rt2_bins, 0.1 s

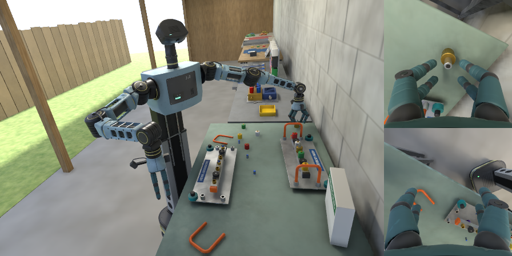R 459 -415 1031, 0 1 -100, -91 42 0, 112, tips 18 -65 131, 19 65 131, -19 65 131, -19 -65 131. L 447 647 891, 9 -6 -99, 55 84 0, 40, tips 19 28 131, 19 -28 131, -19 -28 131, -19 28 131. Base. Camera 1156 -749 1607, -73 54 -43, 64 76 -12

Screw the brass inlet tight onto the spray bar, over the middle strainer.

0 128 128 128 128 128 128 0 128 128 128 128 128 128 128 128 128 128 128 128 128 128 128 128 128 128 165 128 128 128 128 128 128 128 128 128 128 128 128 128 128 128
